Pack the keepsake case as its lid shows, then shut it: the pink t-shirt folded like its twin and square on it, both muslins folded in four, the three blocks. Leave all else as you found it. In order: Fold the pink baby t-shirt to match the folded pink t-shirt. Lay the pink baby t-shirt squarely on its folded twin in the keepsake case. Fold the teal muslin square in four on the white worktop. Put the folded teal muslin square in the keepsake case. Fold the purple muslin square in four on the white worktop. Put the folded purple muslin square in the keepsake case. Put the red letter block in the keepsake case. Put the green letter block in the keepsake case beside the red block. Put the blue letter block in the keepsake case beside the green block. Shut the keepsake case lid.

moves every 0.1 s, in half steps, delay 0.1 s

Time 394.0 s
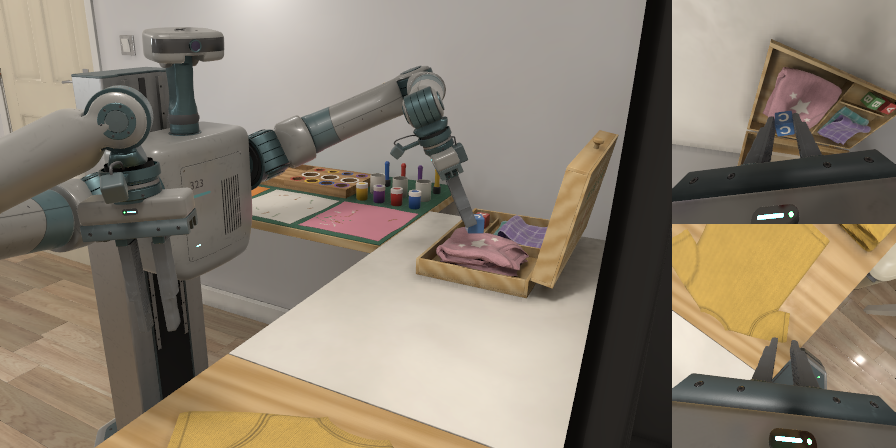C520 R442595417508600496400508502024e361564407 L573607555541591496507501600033e550548645

L514506608502528501500
L517508610503528500500e451548623
L519510612501526498500
L520512610500526500500
L522516601500526500500
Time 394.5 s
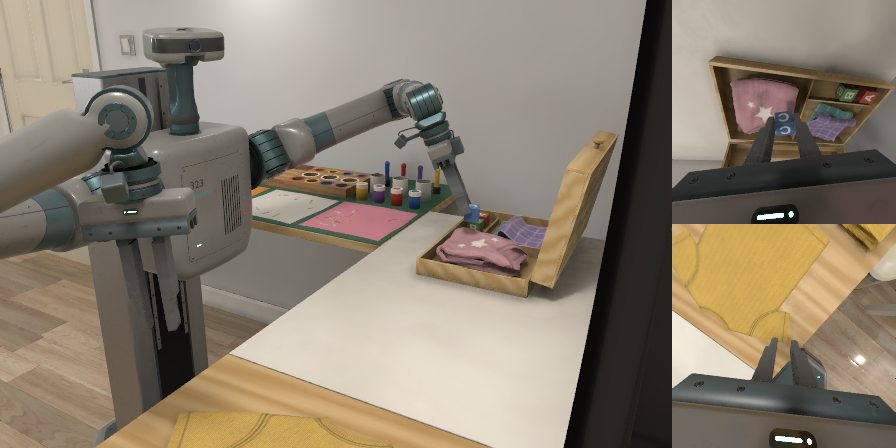C520 R442595417508600496400508502024e361564407 L576609578539591488528500596033e539560672

L522516594500526500500
L521518578501528498500
L519518564501526498500
L517524548501520498500
L515528534500514500500
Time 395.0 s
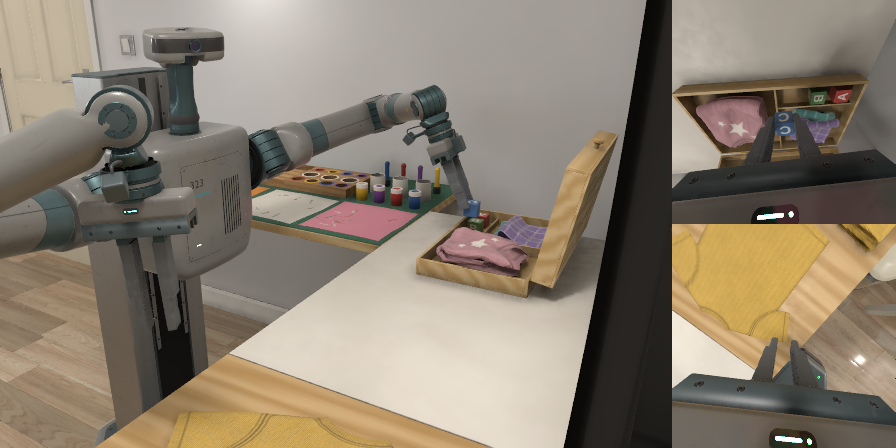C520 R442595417508600495400508502024e361564407 L581613596536591481547500588033e528572688

L512534524500508500500
L508536516500506500500
L504528511
hold
hold
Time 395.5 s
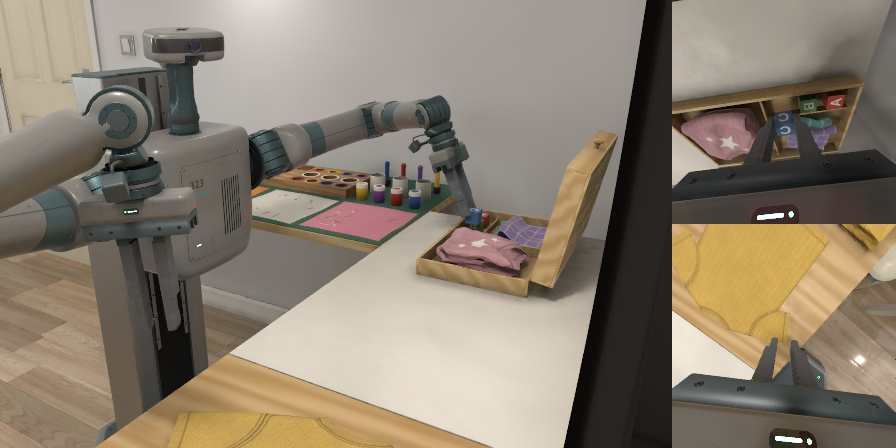C520 R442595417508600495400508502024e361564407 L584620600535591479552500586033e525575691

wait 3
L498498499
hold
L497498498
hold
hold
